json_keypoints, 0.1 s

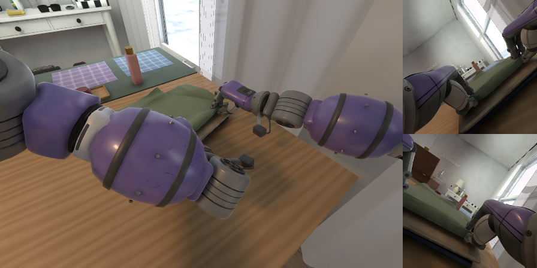R 638 -190 56, 53 31 -79, 68 39 62, 3, tips 12 34 124, 21 52 126, 3 51 127, -13 49 123. L 536 -44 55, 59 18 -79, -75 -23 -62, 2, tips 19 -35 124, 22 -53 126, 2 -49 126, -12 -47 122. Base. Head -16 45. Camera 217 -22 388, 68 -19 -71, -27 -96 0
{"right": {"points": [574.1, -227.0, 150.6, 630.6, -194.5, 49.2, 646.1, -185.7, 63.2], "thumb": [12.3, 33.8, 124.3], "index": [21.3, 51.8, 126.1], "middle": [2.5, 51.1, 127.3], "ring": [-13.0, 49.2, 123.1]}, "left": {"points": [465.0, -64.7, 149.6, 527.9, -46.1, 48.6, 544.1, -41.2, 61.9], "thumb": [18.9, -34.6, 124.4], "index": [22.0, -53.1, 126.5], "middle": [1.7, -49.2, 125.9], "ring": [-12.3, -47.4, 121.8]}, "base": [0.0, 0.0, 0.000], "head": [-0.278, 0.785]}

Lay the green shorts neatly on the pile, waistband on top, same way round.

{"right": {"points": [574.5, -227.3, 148.5, 631.4, -194.6, 47.6, 645.3, -186.8, 59.9], "thumb": [20.0, 74.4, 103.9], "index": [18.2, 24.7, 112.4], "middle": [5.4, 35.1, 118.2], "ring": [-12.4, 46.6, 122.0]}, "left": {"points": [465.1, -64.6, 149.1, 528.2, -46.0, 48.3, 543.3, -41.4, 60.5], "thumb": [20.4, -74.3, 103.9], "index": [17.5, -24.1, 111.5], "middle": [5.6, -37.0, 118.6], "ring": [-12.8, -47.7, 122.0]}, "base": [-0.1, 0.1, 0.000]}
